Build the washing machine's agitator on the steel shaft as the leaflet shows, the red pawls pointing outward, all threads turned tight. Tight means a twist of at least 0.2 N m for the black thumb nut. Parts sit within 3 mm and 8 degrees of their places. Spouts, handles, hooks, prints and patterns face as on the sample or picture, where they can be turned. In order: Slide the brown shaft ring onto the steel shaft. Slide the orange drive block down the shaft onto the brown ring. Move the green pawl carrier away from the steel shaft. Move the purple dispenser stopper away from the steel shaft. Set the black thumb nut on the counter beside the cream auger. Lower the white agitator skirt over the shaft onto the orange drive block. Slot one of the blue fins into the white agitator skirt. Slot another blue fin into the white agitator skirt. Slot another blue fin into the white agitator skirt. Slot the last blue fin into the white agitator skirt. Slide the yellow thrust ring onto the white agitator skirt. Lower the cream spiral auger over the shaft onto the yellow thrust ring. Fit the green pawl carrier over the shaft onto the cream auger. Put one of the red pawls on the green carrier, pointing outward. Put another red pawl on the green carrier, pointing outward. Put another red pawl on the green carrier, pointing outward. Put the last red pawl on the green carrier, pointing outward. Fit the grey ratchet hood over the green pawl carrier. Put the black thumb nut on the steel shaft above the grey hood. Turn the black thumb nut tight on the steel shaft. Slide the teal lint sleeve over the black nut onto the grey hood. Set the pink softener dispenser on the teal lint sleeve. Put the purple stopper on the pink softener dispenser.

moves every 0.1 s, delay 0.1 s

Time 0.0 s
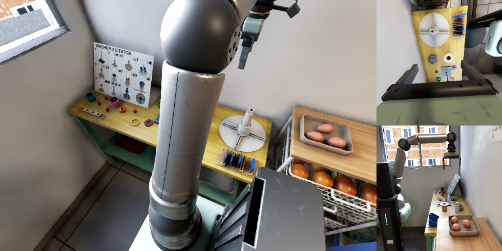C551 R546576386500600500459500409110e501525308

hold
R499506500
R498514499
R492523496500500499500
R483529491499499497500
R470530485498498495500
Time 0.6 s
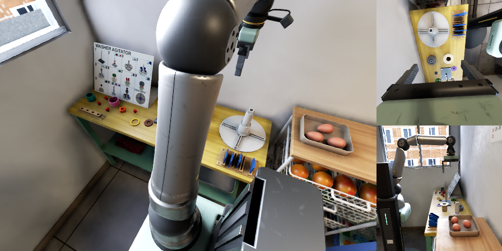C551 R544584384501600500459500409110e500524306

R459527480497498494500
R454525476497497492500
R453525475496497491500
R453525476496497491500
R453525476496496491500
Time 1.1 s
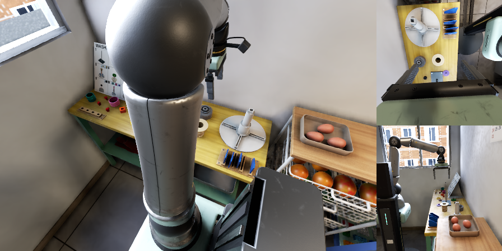C551 R521599373515599494464500407110e491520292

R453525478496496491500
R452527483497497491460
R452529492497497490460
R453531499496496490460
R455533509496496490489
